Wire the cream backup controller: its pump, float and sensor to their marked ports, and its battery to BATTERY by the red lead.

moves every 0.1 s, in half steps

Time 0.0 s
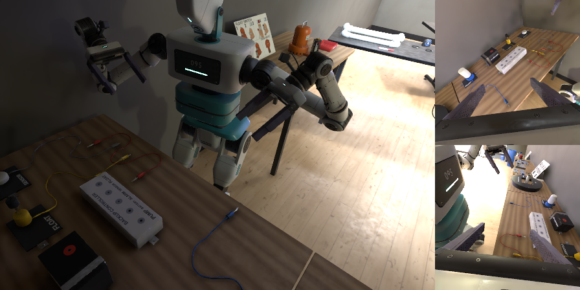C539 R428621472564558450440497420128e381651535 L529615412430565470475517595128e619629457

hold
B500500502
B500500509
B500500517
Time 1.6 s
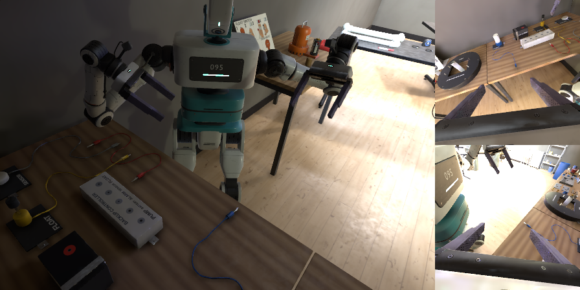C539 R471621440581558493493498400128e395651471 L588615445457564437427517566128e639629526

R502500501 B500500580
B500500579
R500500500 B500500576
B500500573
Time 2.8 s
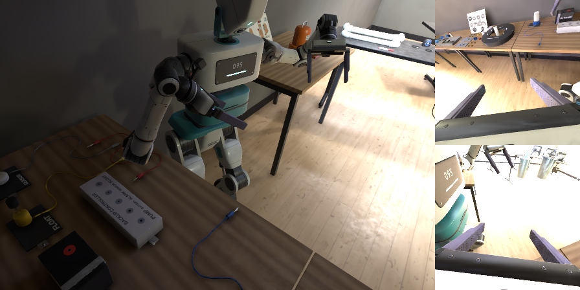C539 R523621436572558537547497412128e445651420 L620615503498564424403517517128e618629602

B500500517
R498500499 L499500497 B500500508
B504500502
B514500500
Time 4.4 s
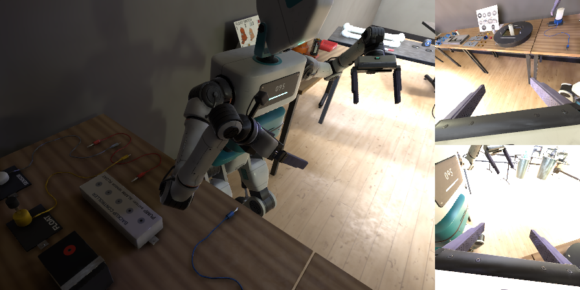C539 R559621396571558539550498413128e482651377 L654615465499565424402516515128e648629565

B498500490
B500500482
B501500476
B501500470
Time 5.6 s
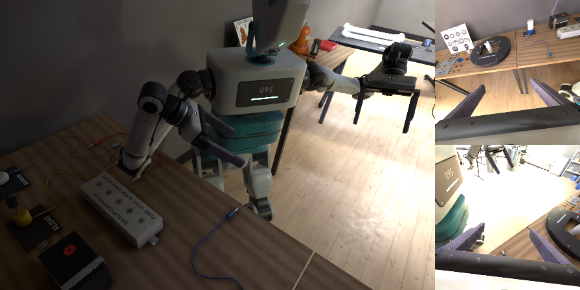C539 R521621395581558508512497401128e445651405 L635615421470565430416517551128e669629519

B500500427
B500500424
B500500422
B500500420
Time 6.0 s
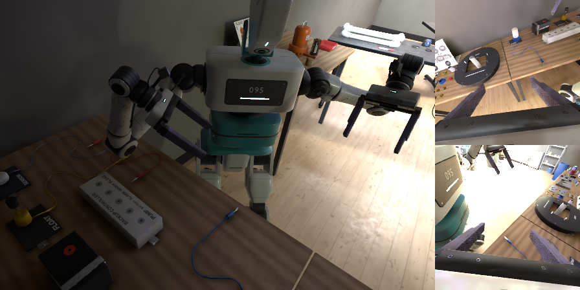C539 R499621402581558488488497401128e428651429 L616615400454565439431516570128e672628488

B500500419
B500500418
B500500418
B500500418
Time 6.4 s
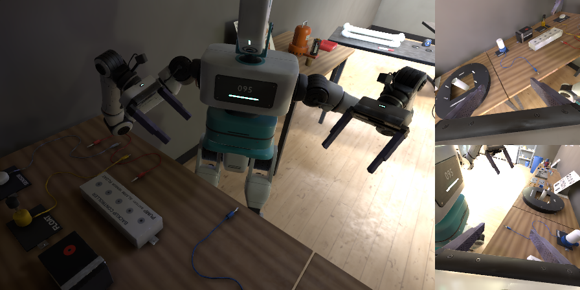C539 R478621414575558468463497407128e417651459 L591615382440565453451516585128e668628453

B500500419
B500500421
B500500423
B500500426
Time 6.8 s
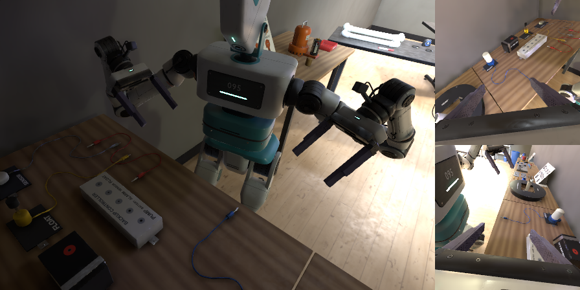C539 R462621431565558451441497419128e413651489 L564615372430565469473516595128e655628422

B500500429
B500500432
B500500435
B500500440
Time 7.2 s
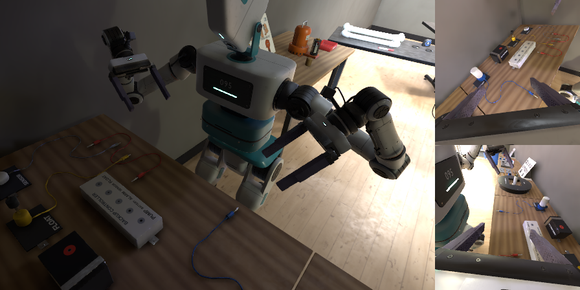C539 R452621448553558438426497433128e416651516 L539615369425565484493517598128e638628398

B500500445
B500500450
B500500455
B500500461
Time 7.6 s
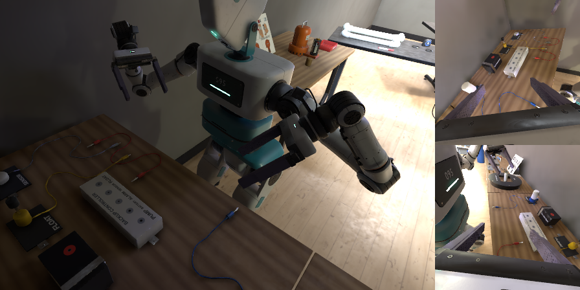C539 R447621461543558431416497445128e422651534 L521615370424565495508517598128e623628383

B500500468
B500500474
R501500498 L503500499 B500500480
B500500486
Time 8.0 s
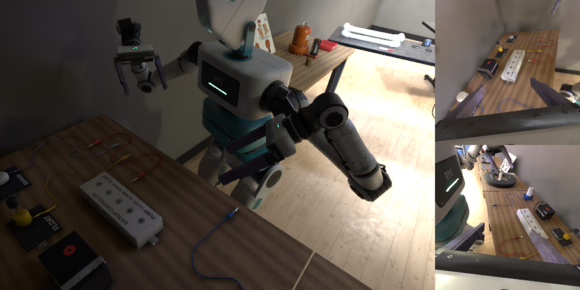C539 R445621468538558428413497452128e427651544 L513615372424565501516517597128e614629376

B500500493
hold
hold
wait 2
L499504502503500499500
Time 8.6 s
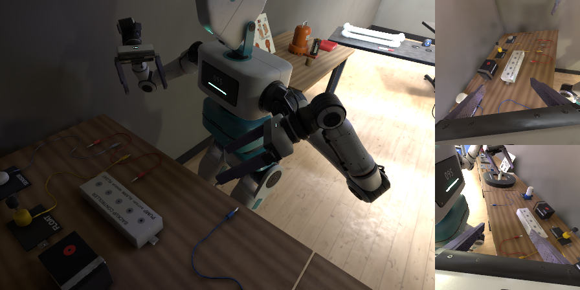C539 R445621468538558428412497452128e427651545 L512615372424565502516516597128e612629376

L498506503506500499500
L496510502507500497500e493502496
L495512504509498497500e487504494
L494514506512498496500e487506494
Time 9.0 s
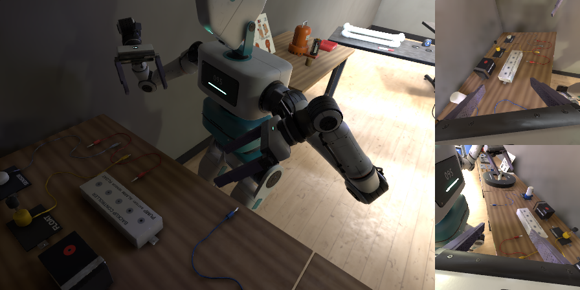C539 R445621468538558428412497452128e427651545 L511618373425566506516510598128e611630375

L493518507516498494500e490504493
L493522507517498492500e490506493
L491524511517498492500e486506493
L489526512520498492500e484508492
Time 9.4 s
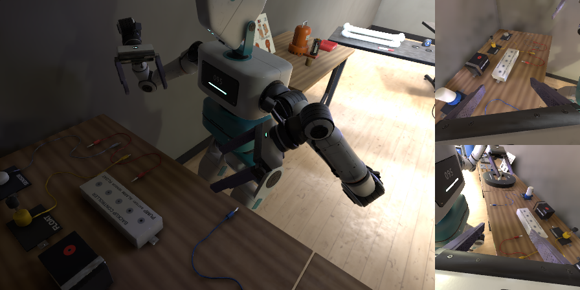C539 R445621468538558428412497452128e427651545 L509623375429569514514495599128e608631373

L488528514521498490500e482508491
L487530516523498487500e477508487
L488532518524498485500e477504487
L488534521523498484500e479504488
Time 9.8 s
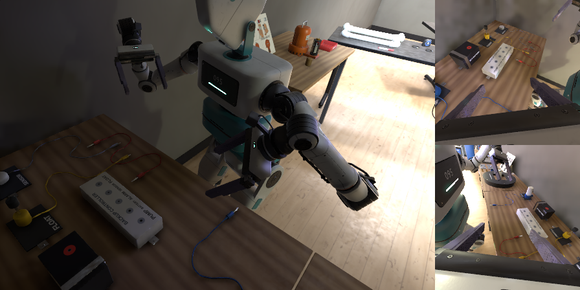C539 R445621468538558428412497452128e427651545 L506630379436573526511476596128e604632371

L487534523522498481500e476504486
L489536524523498479500e471506486
L491538525522498478500e473504487
L491538525520498477500e476498486
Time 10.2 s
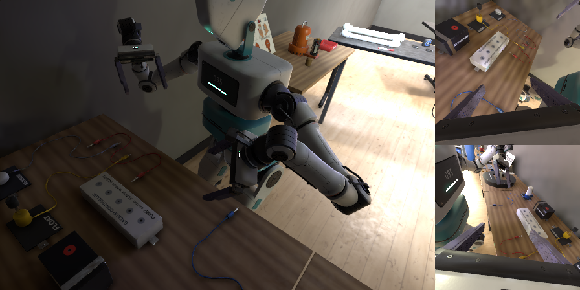C539 R445621468538558428412497452128e427651545 L504638384448577538504458591128e598633368

L493536524519498474500e470496484
L497538527519498472500e470496484
L499538526516496470500e470492484
L501538524514496468500e470490484
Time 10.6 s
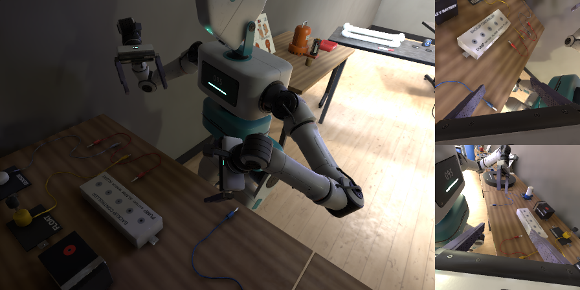C539 R445621468538558428412497452128e427651545 L503647390466581548491447584128e591632364

L504536522511496469500e473490487
L508536520508494467500e473486487
L511536517506494466500e473484487
L513536513504494465500e473482487
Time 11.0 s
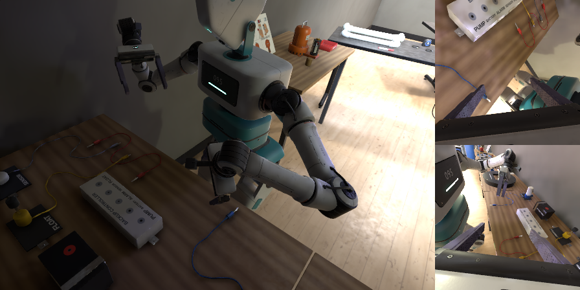C539 R445621468538558428412497452128e427651545 L505655394485584552474446580128e585629361

L518534509502494465500e474480488
L520530506499492466500e476478489
L521528502498492467500e478476490
L523526498495492468500e482474491
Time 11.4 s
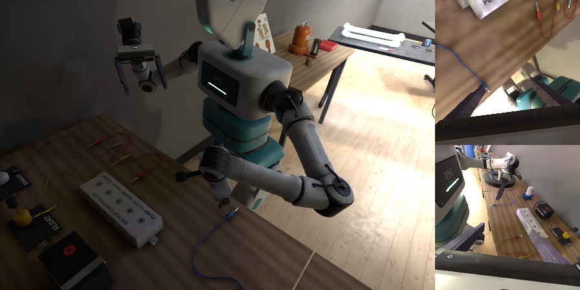C539 R445621468538558428412497452128e427651545 L510662395505586551456456578128e579624358

L525524495494490469500e483480493
L524522492494490469500e483480493
L526520491493492471500e483476493
L525516488491492474500e489478495
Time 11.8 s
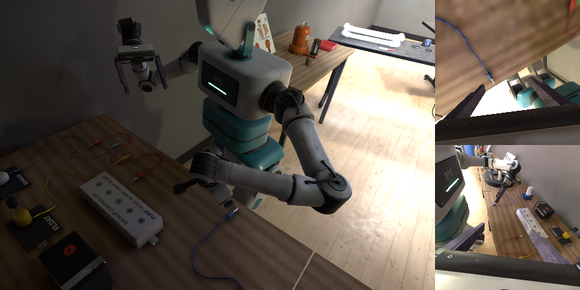C539 R445621468538558428412497452128e427651545 L515667393522585548442472576128e575619357

L525512488489490476500e491478496
L523512487491490477500e488482497
L521510487492492480500e488480497
L521508487491494482500e492482497
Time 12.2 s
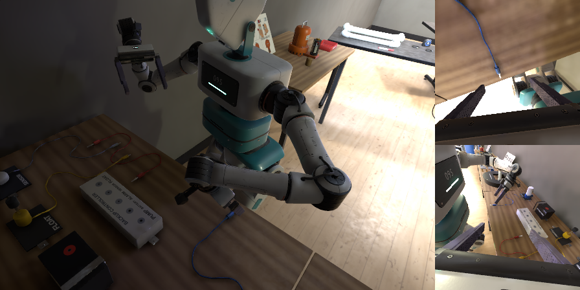C539 R445621468538558428412497452128e427651545 L520669390533584544433488573128e573615356

L518504488491494484500e494488498
L514504490494494487500e494486498
L513504492495496489500
L509502494496498492500
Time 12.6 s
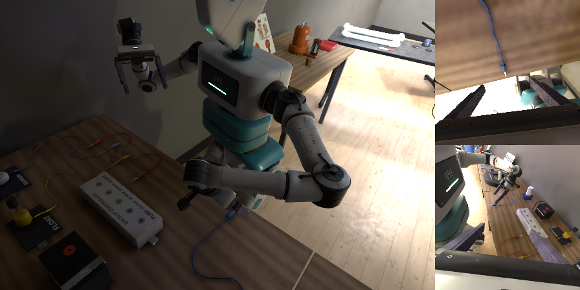C539 R445621468538558428412497452128e427651545 L524670388539582541429498571128e572612356

L507500497498498496500
hold
hold
hold
hold
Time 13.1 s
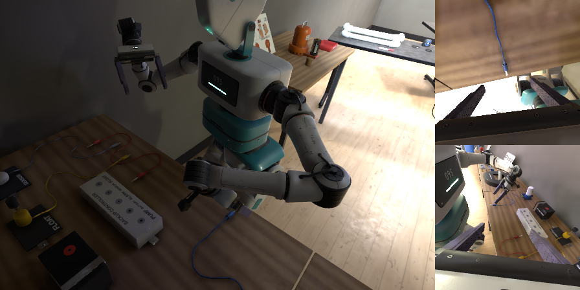C539 R445621468538558428412497452128e427651545 L524670388540582541429500570128e572612356

L500508500500500500460
L501518498501500498460
L501530498499500497460
L500540500
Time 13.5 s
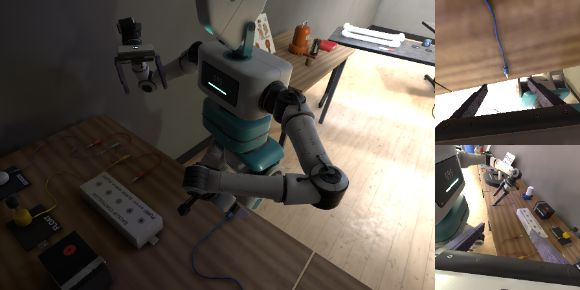C539 R445621468538558428412497452128e427651545 L524675388541582541429501570103e572613356

L500548500499500502460
L501552498499500502460
L500546500500500500460e497508501
L500536500500500500460
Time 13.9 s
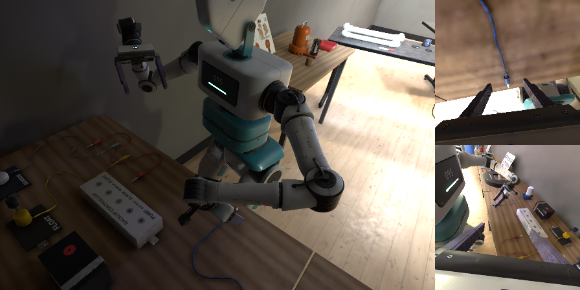C539 R445621468538558428412497452128e427651545 L524685388541582541429500570086e571616356

L498526499500500500460
L500520500500500500460
L500510500499500502478
hold
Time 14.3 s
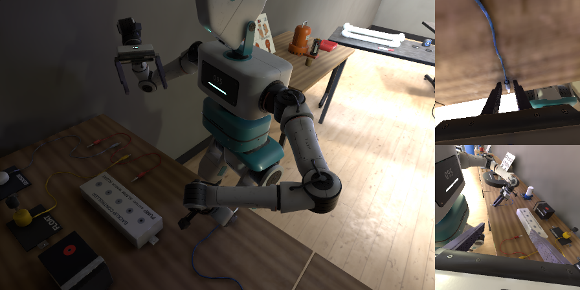C539 R445621468538558428412497452128e427651545 L524689388541582541429500570032e570618356

hold
L500500500500500500468
hold
L500500500
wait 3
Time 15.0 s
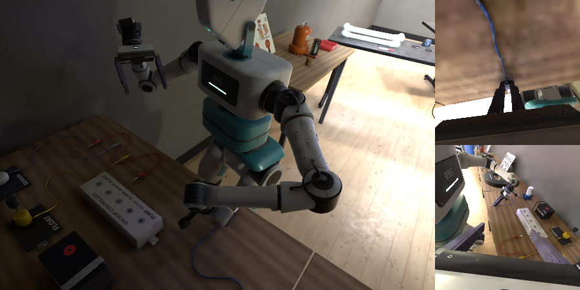C539 R445621468538558428412497452128e427651545 L524689388541582541429500570014e570618356

L496472499497502505500
L491444499493504514500
L484430499490508522500
L473426497487510527500
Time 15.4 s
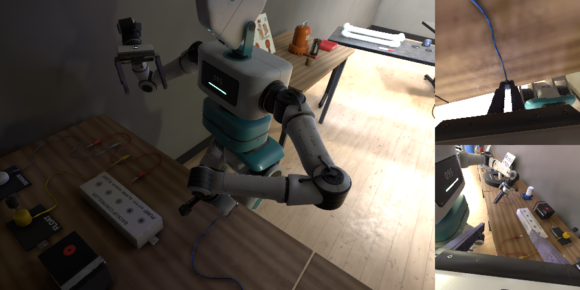C539 R445621468538558428412497452128e427651545 L522679388533588535432497573014e574613356

L462430492486512529500
L453436491486512529500
L446446488487512530500
L442454486486512532500
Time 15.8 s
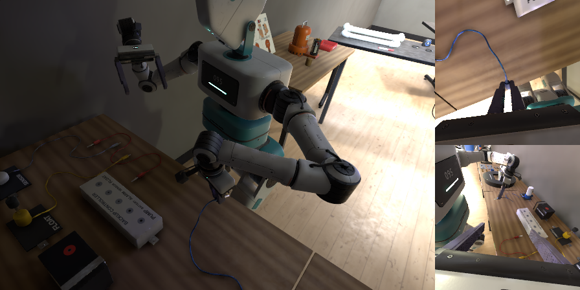C539 R445621468538558428412497452128e427651545 L512664385514597522440491580014e576608356

L439462483486510532500
L438468485486512532500
L438472485483512532500e500488500
L436476484483510532500e502486501
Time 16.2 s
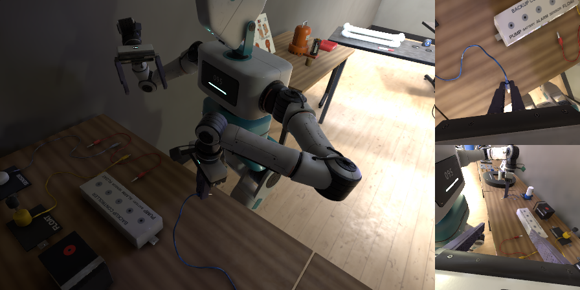C539 R445621468538558428412497452128e428651545 L498657382492599510450487586014e575605356

L439482483486510532500e504498501
L439486483486512532500e509502501
L439488483483512532500e509502501
L440490486483512532500
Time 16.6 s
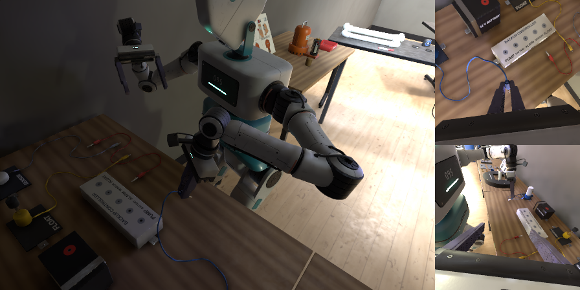C539 R445621468538558428412497452128e427651545 L485653378469595500461487591014e576605356

L441490484485512533500
L441494484486512532500
L442500483486510532500
L443504484485510533500
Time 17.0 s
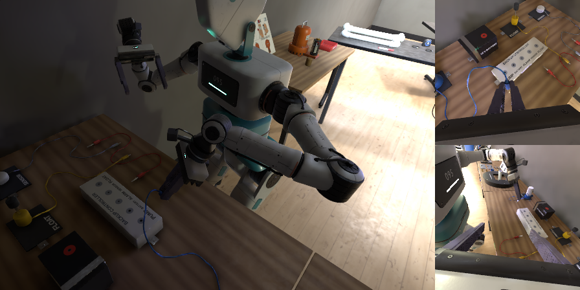C539 R445621468538558428412497452128e427651545 L471652375447584494473490596014e578608356

L443508484485512533500
L445516485483512532500
L451528484484510530500
L460536488487510530500
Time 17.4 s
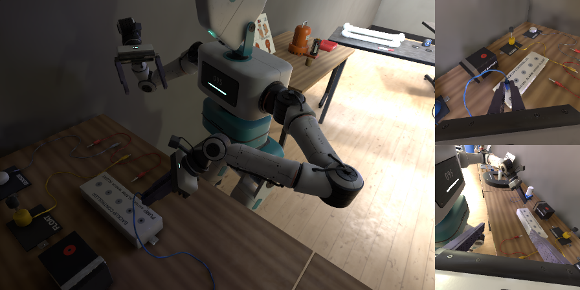C539 R445621468538558428412497452128e427651545 L459656371427568490483497599014e580613357

L474540492489508524500
L488540497493504514500
L497526498498502506500
L501510498
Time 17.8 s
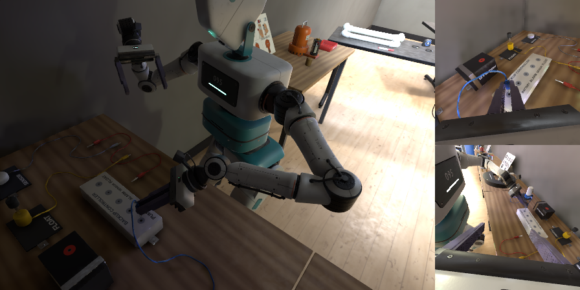C539 R445621468538558428412497452128e427651545 L455663370419558490488500599014e582619358

L502504501500500500500
hold
L500500500
hold
hold
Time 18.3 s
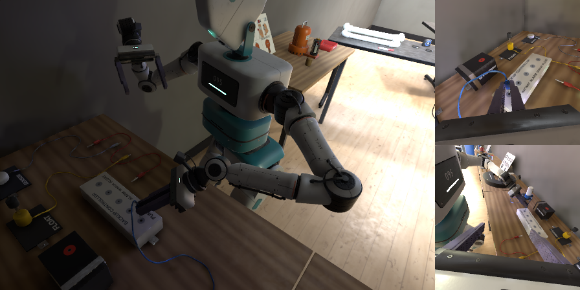C539 R445621468538558428412497452128e427651545 L455663370419558490488500599014e582619358

L501506498
L501512498
L503514499501500503500
L500512500
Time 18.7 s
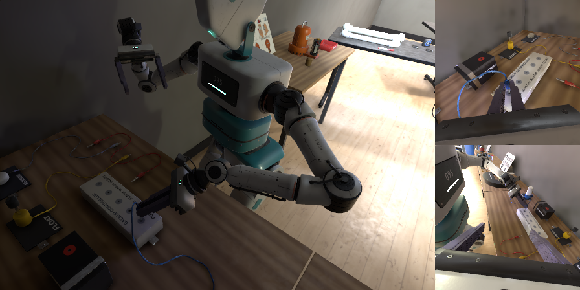C539 R445621468538558428412497452128e427651545 L455666370419557490488500599014e583620358

L500514500
L500516500
L500520500
L500526500e496500499
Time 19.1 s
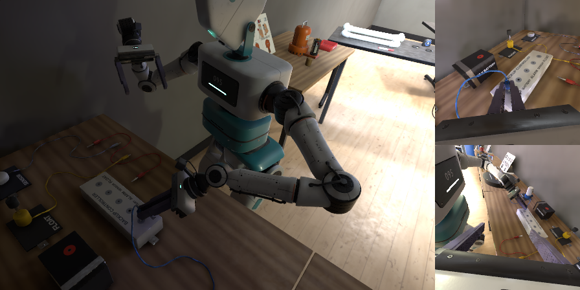C539 R445621468538558428412497452128e427651545 L455669370418557490488500599014e583621359

L500530500501500498500e496502499
L501536498501500496500
L504542501
L507552500503498492500
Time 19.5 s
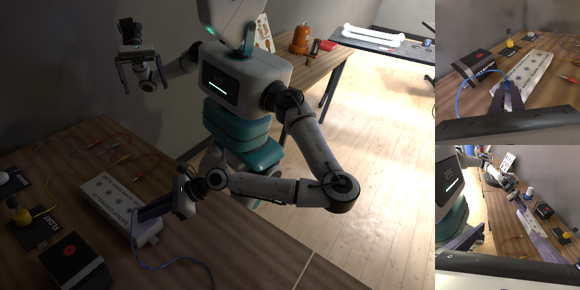C539 R445620469538558428412497452128e427651545 L455672370417555490488501599014e583622359

L507548500
L507538500503500488500
L506530499503500488500
L504518501501498491500
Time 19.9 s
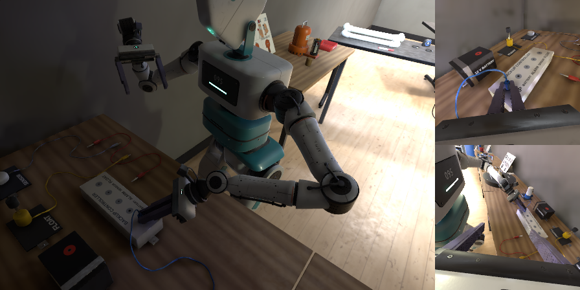C539 R445621469538558428412497452128e427651545 L455674370417555490489500599014e583623359

L503506499
L500496500502500494500
L500494500
L500494500500500500500
